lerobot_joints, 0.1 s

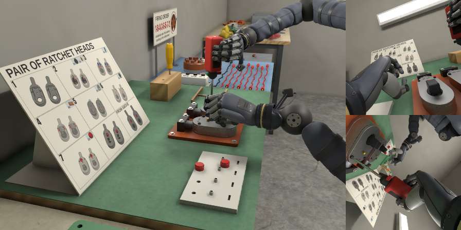R joints 99 58 -114 108 24 31 -31, 552 -81 210, 77 64 -2, -64 77 -6, 36, tips 15 20 124, 21 71 125, 4 71 125, -12 70 122, -28 87 110. L joints -7 10 -14 132 -9 -38 36, 513 128 85, 72 -33 -61, -69 -18 -71, 5, tips 18 -32 107, 18 -62 108, 7 -43 74, -10 -40 66, -21 -39 60. Torso joints 682. Base. Camera 366 967 422, 27 -89 -37, -96 -29 0
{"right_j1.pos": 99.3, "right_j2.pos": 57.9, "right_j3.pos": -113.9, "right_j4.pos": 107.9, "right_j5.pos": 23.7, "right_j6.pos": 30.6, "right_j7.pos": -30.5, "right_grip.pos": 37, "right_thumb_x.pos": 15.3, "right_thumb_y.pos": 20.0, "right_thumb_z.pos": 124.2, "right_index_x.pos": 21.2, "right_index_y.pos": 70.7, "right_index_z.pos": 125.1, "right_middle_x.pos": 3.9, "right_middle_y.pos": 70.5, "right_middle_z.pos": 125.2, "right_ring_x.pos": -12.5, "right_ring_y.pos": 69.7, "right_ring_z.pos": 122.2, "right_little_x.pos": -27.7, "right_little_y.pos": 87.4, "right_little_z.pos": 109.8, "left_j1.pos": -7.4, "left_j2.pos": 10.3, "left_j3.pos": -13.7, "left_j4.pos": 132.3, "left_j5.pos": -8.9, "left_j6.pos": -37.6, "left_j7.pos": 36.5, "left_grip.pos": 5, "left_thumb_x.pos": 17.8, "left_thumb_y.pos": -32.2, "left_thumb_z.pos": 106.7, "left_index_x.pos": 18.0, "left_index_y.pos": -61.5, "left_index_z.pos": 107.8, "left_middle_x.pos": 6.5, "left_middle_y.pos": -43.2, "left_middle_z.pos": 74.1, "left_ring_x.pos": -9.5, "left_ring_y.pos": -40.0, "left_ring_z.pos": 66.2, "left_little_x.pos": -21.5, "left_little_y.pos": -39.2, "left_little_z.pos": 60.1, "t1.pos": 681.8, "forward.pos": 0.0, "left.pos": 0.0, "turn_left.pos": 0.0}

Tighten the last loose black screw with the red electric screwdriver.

{"right_j1.pos": 99.1, "right_j2.pos": 57.9, "right_j3.pos": -114.1, "right_j4.pos": 107.7, "right_j5.pos": 23.6, "right_j6.pos": 30.6, "right_j7.pos": -30.5, "right_grip.pos": 22, "right_thumb_x.pos": 18.3, "right_thumb_y.pos": 63.1, "right_thumb_z.pos": 107.2, "right_index_x.pos": 20.4, "right_index_y.pos": 45.8, "right_index_z.pos": 116.7, "right_middle_x.pos": 4.7, "right_middle_y.pos": 59.7, "right_middle_z.pos": 122.2, "right_ring_x.pos": -12.7, "right_ring_y.pos": 62.2, "right_ring_z.pos": 120.1, "right_little_x.pos": -27.7, "right_little_y.pos": 87.5, "right_little_z.pos": 110.1, "left_j1.pos": -7.3, "left_j2.pos": 10.3, "left_j3.pos": -13.8, "left_j4.pos": 132.3, "left_j5.pos": -8.9, "left_j6.pos": -37.7, "left_j7.pos": 36.5, "left_grip.pos": 5, "left_thumb_x.pos": 17.9, "left_thumb_y.pos": -32.1, "left_thumb_z.pos": 106.6, "left_index_x.pos": 18.0, "left_index_y.pos": -61.4, "left_index_z.pos": 107.7, "left_middle_x.pos": 6.5, "left_middle_y.pos": -43.3, "left_middle_z.pos": 74.3, "left_ring_x.pos": -9.5, "left_ring_y.pos": -40.0, "left_ring_z.pos": 66.3, "left_little_x.pos": -21.0, "left_little_y.pos": -39.1, "left_little_z.pos": 59.8, "t1.pos": 681.6, "forward.pos": 0.0, "left.pos": 0.0, "turn_left.pos": 0.0}
